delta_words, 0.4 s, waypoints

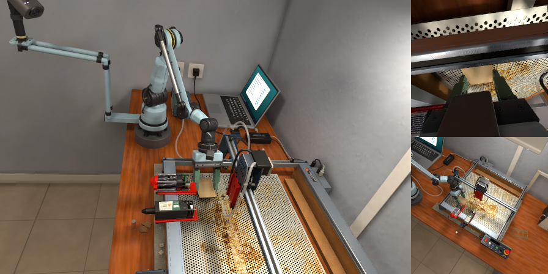R 112 697 676, 10 89 -44, 98 0 22, 59. Camera 752, 9 58 81, 99 -16 0

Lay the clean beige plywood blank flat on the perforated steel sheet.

R right 1 down 10 near 6 close 10
